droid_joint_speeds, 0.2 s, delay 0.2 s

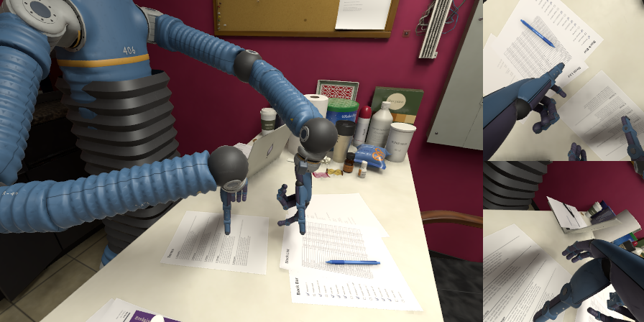R joints 31 46 -38 100 89 -83 -69, 613 -275 81, 0 2 -100, -22 98 2, 116, tips 15 -27 139, 23 111 142, 6 111 142, -11 112 137. L joints 74 -6 -92 47 -88 84 -115, 714 -244 108, -76 -18 -62, -60 -14 78, 0, tips 74 -115 83, 23 -100 142, 5 -26 77, -8 -23 72. Torso joints 464. Camera 835 -777 539, -32 83 -47, 94 35 -1

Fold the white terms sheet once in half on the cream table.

[-0.02, -0.01, -0.01, -0.07, -0.01, 0.02, -0.08, 0.00, 0.000, 0.015, 0.007, 0.000, -0.017, 0.000, 0.000, -0.017, 0.000, 0.000, -0.017, 0.000, -0.02, -0.02, -0.01, -0.04, -0.01, -0.02, -0.01, 1.00, 0.000, 0.000, 0.000, 0.000, 0.000, 0.000, 0.000, 0.000, 0.000, 0.000, 0.000, 0.000, 0.000]
